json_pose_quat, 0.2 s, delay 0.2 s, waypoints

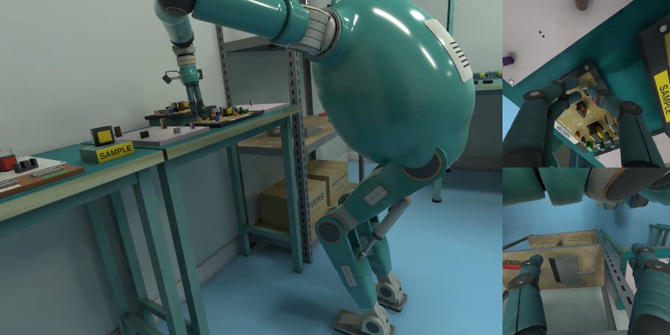R 220 -283 1035, 1 -1 -100, 0 100 -1, 126, tips 0 -75 146, 12 74 147, -12 74 147. L 469 316 846, 2 -3 -100, 84 -54 3, 11, tips 0 12 145, 12 -18 146, -12 -14 147. Base. Camera -321 1001 949, 62 -73 -29, -78 -61 -12
{"right": {"position": [0.220, -0.283, 1.035], "rotation": [0.004, 0.000, 1.000, -0.003], "gripper": 0.126, "thumb": [0.000, -0.075, 0.146], "index": [0.012, 0.074, 0.147], "middle": [-0.012, 0.074, 0.147]}, "left": {"position": [0.469, 0.316, 0.846], "rotation": [0.018, 0.877, 0.481, 0.001], "gripper": 0.011, "thumb": [0.000, 0.012, 0.145], "index": [0.012, -0.018, 0.146], "middle": [-0.012, -0.014, 0.147]}, "base": [0.000, 0.000, 0.000]}

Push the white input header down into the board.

{"right": {"position": [0.220, -0.282, 1.036], "rotation": [0.000, 0.000, 1.000, 0.000]}, "left": {"position": [0.463, 0.325, 0.855], "rotation": [0.006, 0.981, 0.193, 0.002], "gripper": 0.016, "thumb": [0.000, 0.017, 0.145], "index": [0.012, -0.016, 0.146], "middle": [-0.012, -0.016, 0.147]}}
